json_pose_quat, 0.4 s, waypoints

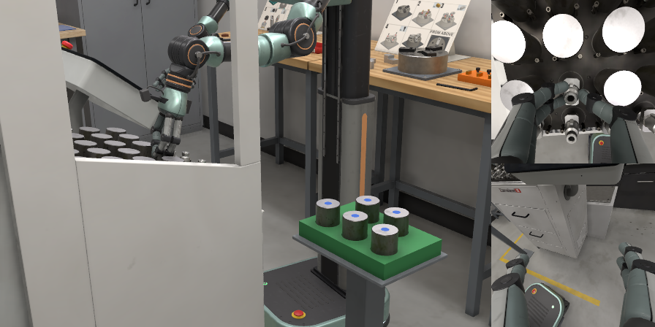R 373 -327 92, 65 50 -57, 53 -84 -12, 126, tips 0 -75 146, 12 74 147, -12 74 147. L 702 412 129, 39 6 -92, 2 -100 -6, 14, tips 0 15 144, 12 -14 145, -12 -17 146. Base. Camera 1169 1774 620, -42 -84 -35, -89 46 -3
{"right": {"position": [0.373, -0.327, 0.092], "rotation": [0.179, -0.859, -0.221, -0.427], "gripper": 0.126, "thumb": [0.000, -0.075, 0.146], "index": [0.012, 0.074, 0.147], "middle": [-0.012, 0.074, 0.147]}, "left": {"position": [0.702, 0.412, 0.129], "rotation": [0.031, -0.979, -0.002, -0.201], "gripper": 0.014, "thumb": [0.000, 0.015, 0.144], "index": [0.012, -0.014, 0.145], "middle": [-0.012, -0.017, 0.146]}, "base": [0.000, 0.000, 0.000]}

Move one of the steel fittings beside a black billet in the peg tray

{"right": {"position": [0.372, -0.327, 0.092], "rotation": [0.178, -0.858, -0.221, -0.427]}, "left": {"position": [0.704, 0.412, 0.121], "rotation": [0.032, -0.979, -0.002, -0.202], "gripper": 0.000, "thumb": [0.000, -0.010, 0.131], "index": [0.012, 0.005, 0.136], "middle": [-0.012, 0.007, 0.135]}}
